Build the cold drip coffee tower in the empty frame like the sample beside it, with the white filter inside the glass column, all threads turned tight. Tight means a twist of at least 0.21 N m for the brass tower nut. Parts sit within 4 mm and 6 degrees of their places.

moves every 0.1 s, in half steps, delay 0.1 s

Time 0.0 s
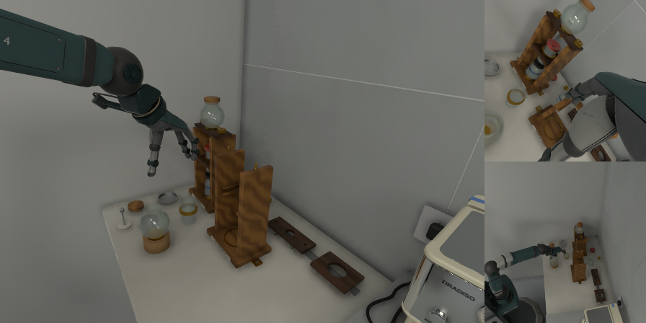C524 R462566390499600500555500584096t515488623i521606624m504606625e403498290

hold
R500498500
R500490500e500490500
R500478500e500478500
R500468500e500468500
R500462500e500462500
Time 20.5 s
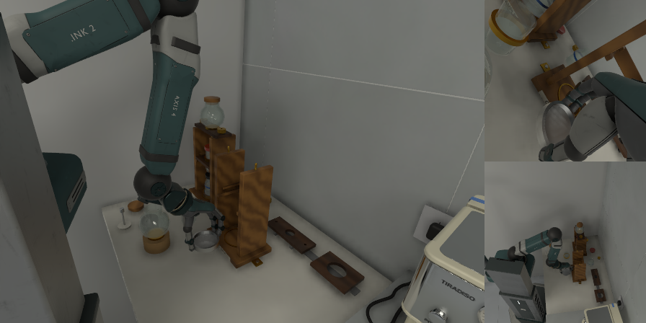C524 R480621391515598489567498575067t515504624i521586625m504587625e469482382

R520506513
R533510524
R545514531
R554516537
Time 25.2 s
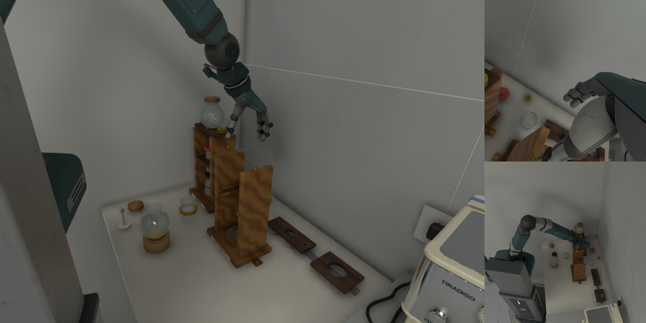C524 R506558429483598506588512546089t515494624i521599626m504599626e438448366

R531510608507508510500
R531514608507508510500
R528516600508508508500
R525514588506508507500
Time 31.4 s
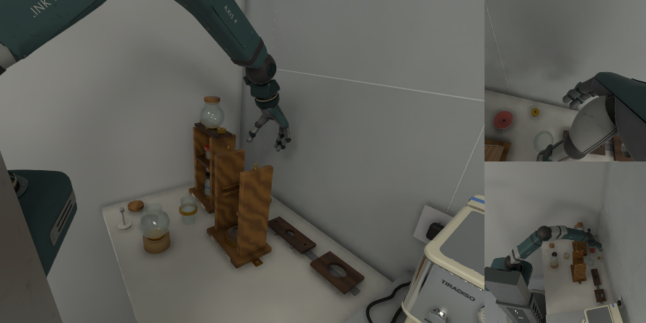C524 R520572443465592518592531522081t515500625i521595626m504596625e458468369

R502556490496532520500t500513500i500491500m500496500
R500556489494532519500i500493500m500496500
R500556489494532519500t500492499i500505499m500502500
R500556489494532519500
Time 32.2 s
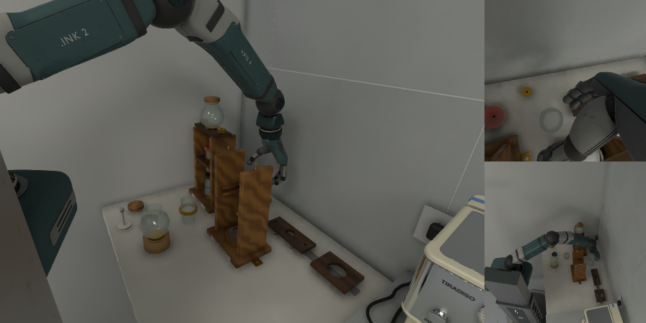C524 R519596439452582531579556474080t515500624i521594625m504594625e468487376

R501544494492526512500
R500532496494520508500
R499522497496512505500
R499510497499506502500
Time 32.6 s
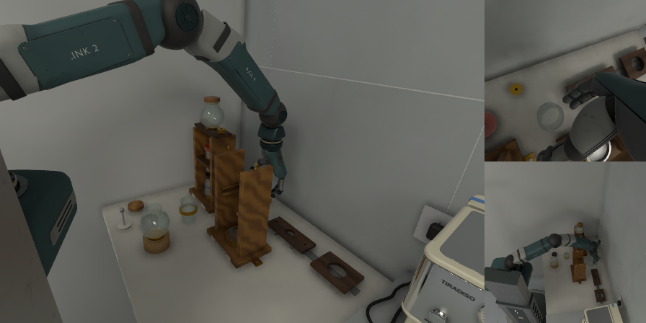C524 R519603438452580534570559460080t515500624i521594625m504594625e470494378

hold
R500500500500500500500
R500500500
R500502500
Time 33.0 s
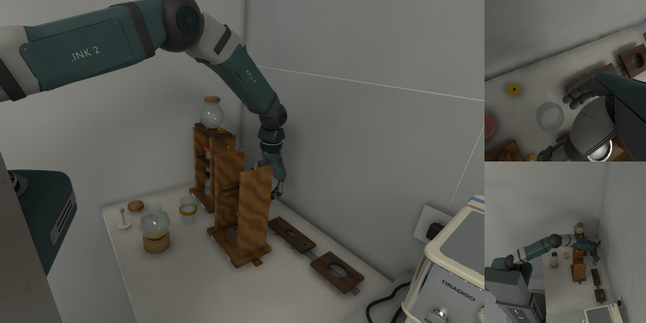C524 R519604438452580535570559459080t515500624i521594625m504594625e470494378

R500510500
R500522500
R500540500
R500552500
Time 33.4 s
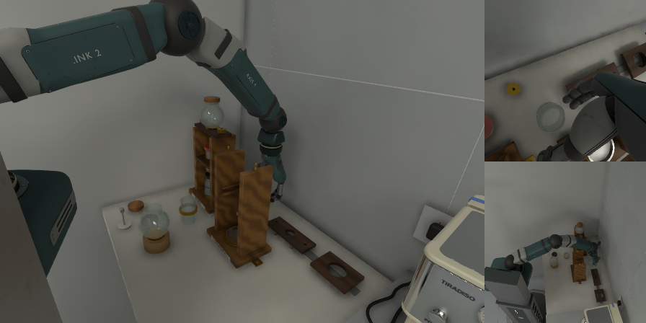C524 R520607438452580535570559459080t515500624i521594625m504594625e471496378

R501558498
R502554501
R500542500
R497526501
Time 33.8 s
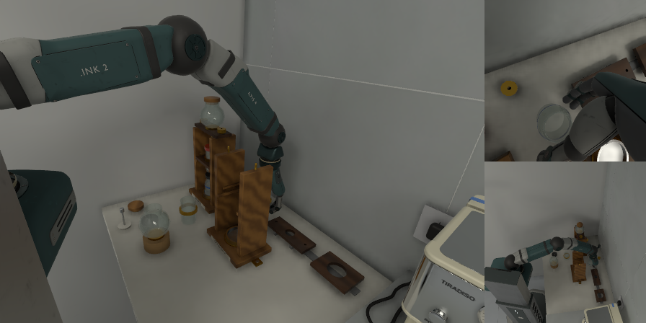C524 R520619438452580534570559459080t515500624i521594625m504594625e473505380

R492512503
R488504508
R482500512500498500500
R476500514
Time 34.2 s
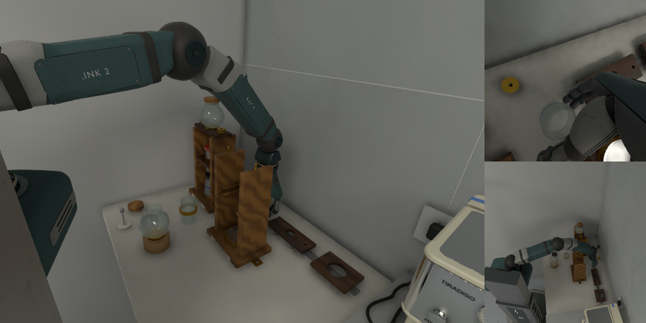C524 R517621439451580534570559460080t515500624i521594625m504594625e472506381

R476500515
R475500517
R476500515
R474500515
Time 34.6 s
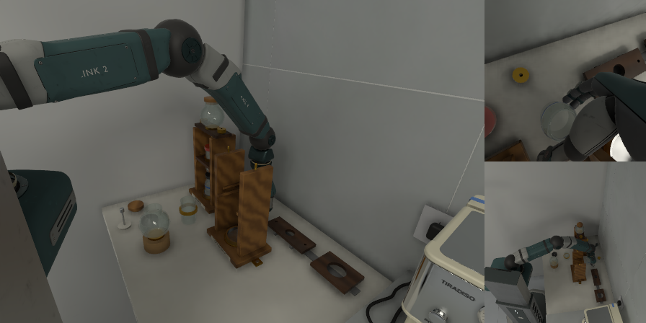C524 R512621443451580534570559460080t515500624i521594625m504595625e469505383

R474500515
R476498515
R479498513
R482500512500500500500
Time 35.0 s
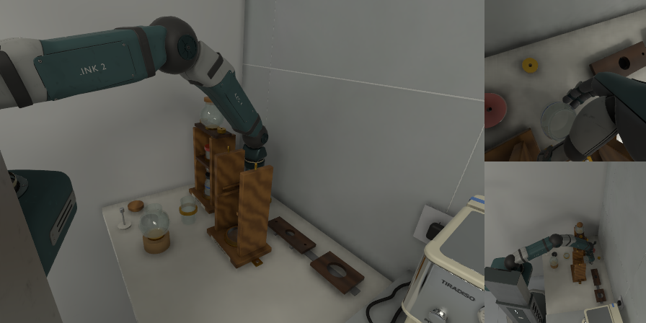C524 R508621445451580534570560460080t515500624i521594625m504595625e467504385

hold
R497500503
hold
hold
R503484497
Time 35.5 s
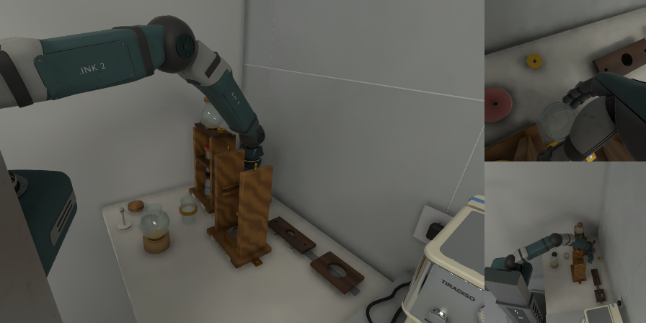C524 R506621446451580534570560460080t515500624i521594625m504595625e466504386

R506466496500502500500
R507440494
R504424495500500500500
R505420498501494498500
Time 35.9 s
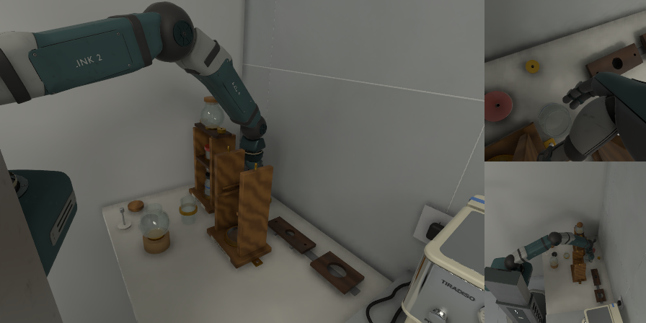C524 R507610446452580535570560460080t515500624i521594625m504595625e465495383

R505428498501486498500
R501438494502478496500
R493444490502472495500
R483448490503466493500
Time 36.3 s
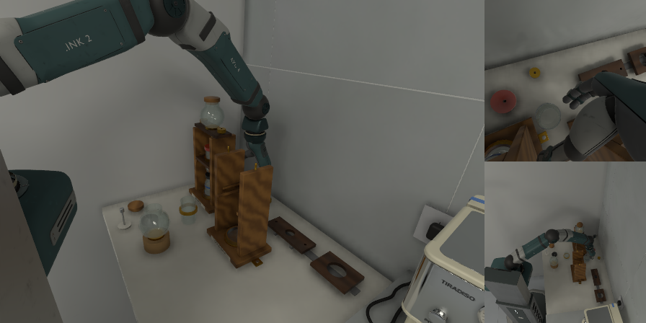C524 R507598444450581530575558469080t515500624i521594625m504595625e464488381

R473452488504464491500
R464458488504462491500
R459462488504462491500
R455466489505462489500
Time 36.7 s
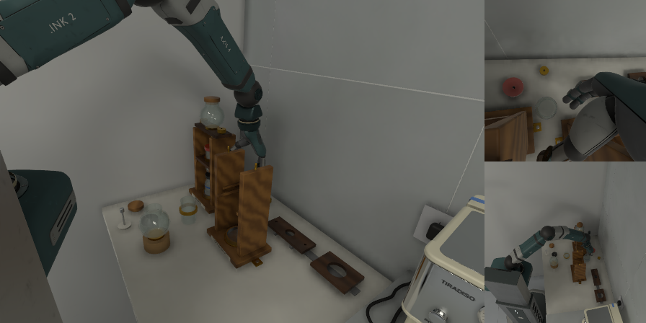C524 R500587441448584518584553495080t515500624i521594625m504595625e457474376

R450472489505462489500
R446482489505462489500
R441492489505464489500
R437502483506464487500
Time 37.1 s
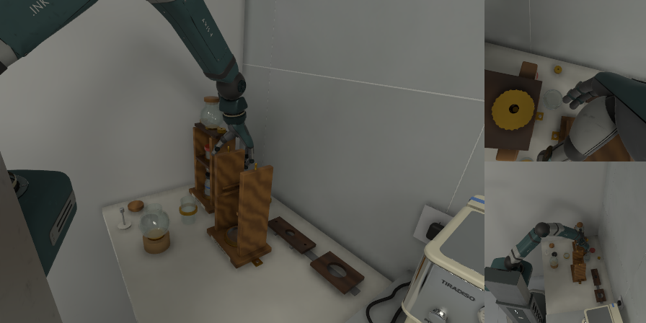C524 R490584438452587508587546520080t515500624i521594625m504595625e451466372

R434512475506464487500
R431524467506464487500
R433532464507464485500
R434534466507464485500
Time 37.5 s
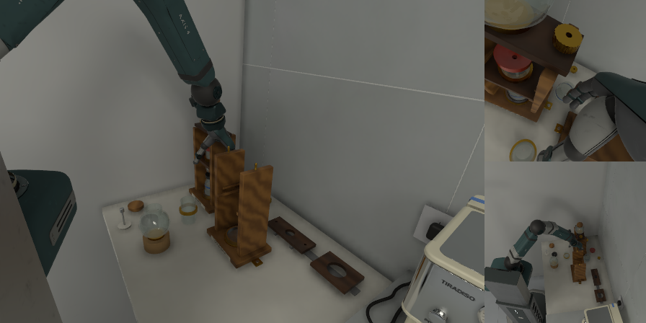C524 R477588432461592500582535544080t515500624i521594625m504595625e445460370

R436536472507464485500
R437536483505464485500
R439536490505464485500
R442536498507466485500
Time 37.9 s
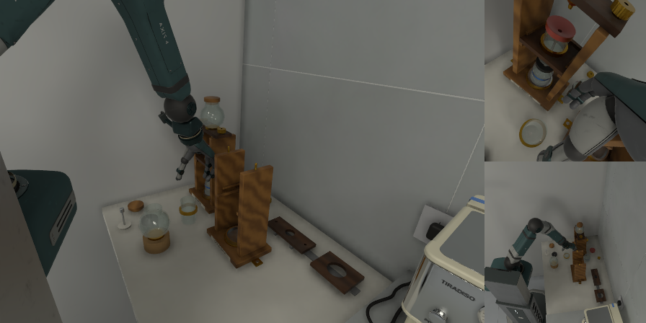C524 R464596427472596495571524566080t515500624i521594625m504595625e441460372

R440536502507466485500
R441536504505464485500
R441536504505464485500
R442536503507466485500
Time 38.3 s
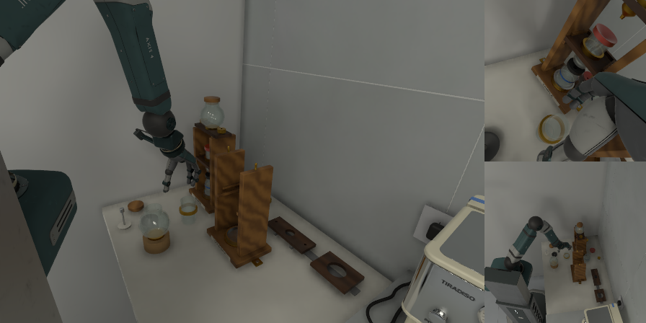C524 R453603427484599493554514583080t515500624i521594625m504595625e437464379

R442536503507466485500
R443538501507464484500
R445540500507464484500
R446542493507466484500
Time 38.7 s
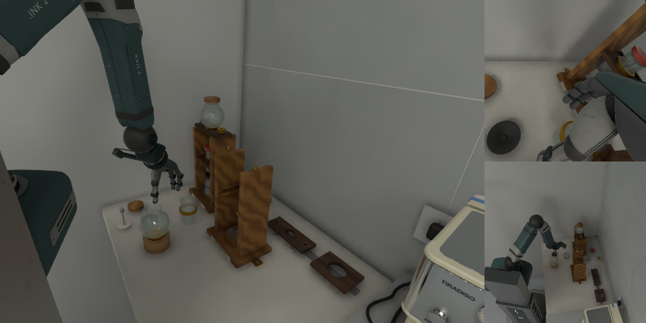C524 R443611427498600496532505595080t515500624i521594625m504595625e433470386

R448542490507466484500
R453540488507468484500
R458536486507472485500
R468528488505480489500
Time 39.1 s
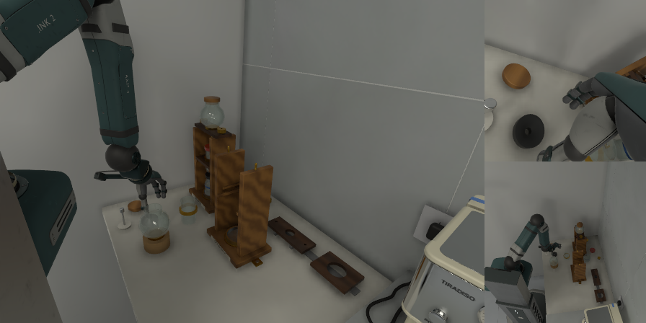C524 R434619425510599502510497599080t515500624i521594625m504595625e429479394

R480518491505488494500
R489510495503494497500
hold
hold
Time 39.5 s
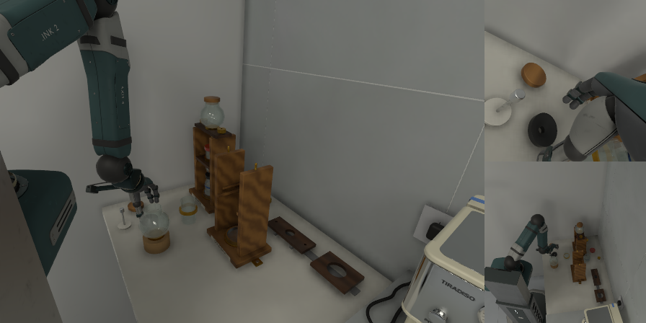C524 R431622424513599505504495600080t515500624i521594625m504595625e427483396

hold
R499516502t500506500i500495500m500495500
R497532501
R497542501m500495500
R500540500t500505500i500495500m500495500
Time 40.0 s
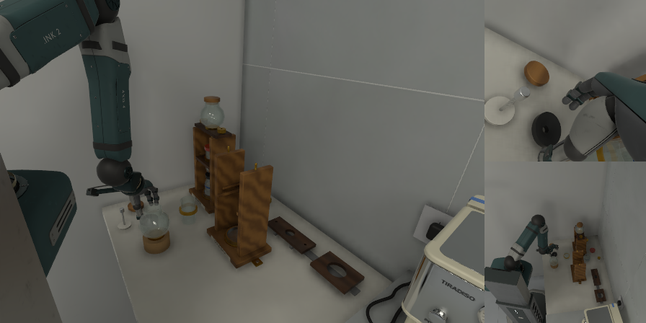C524 R431626424513599505504495600071t515504624i521590625m504590625e428488399

R500528500t500505500i500495500m500495500
R500516500t500505500i500495500m500495500
Rt500505500i500495500m500495500
Rt500505500i500495500m500495500
